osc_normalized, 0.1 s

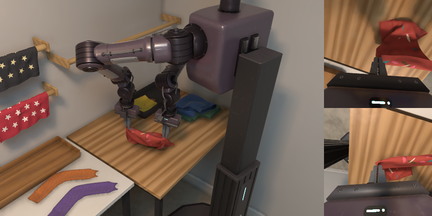R 214 139 939, 5 6 -100, 88 47 7, 3. L 388 232 938, 6 -5 -100, -88 -48 -3, 2. Base. Camera -626 895 1822, 63 -55 -54, -64 -77 3

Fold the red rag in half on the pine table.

[-0.001, 0.001, -0.004, 0.000, 0.000, 0.000, 0.90, 0.000, 0.000, 0.000, 0.000, 0.000, 0.000, 1.00, 0.000, 0.000, 0.000]
